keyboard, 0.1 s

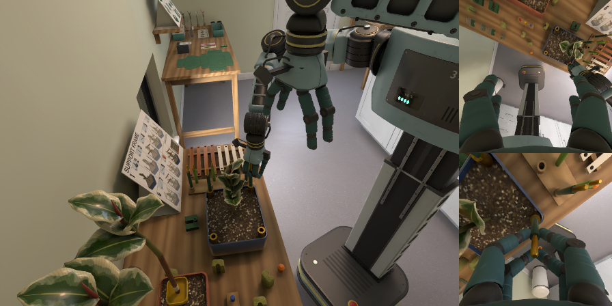R 57 655 645, 0 100 0, 55 0 84, 8, tips 18 -13 130, 19 11 131, -19 5 128, -19 -5 128. L 110 270 400, 0 100 0, -49 0 87, 112, tips 19 66 131, 19 -66 131, -19 -66 131, -19 66 131. Base. Camera 834, -4 65 76, 100 6 0

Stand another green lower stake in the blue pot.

R> f1 x8
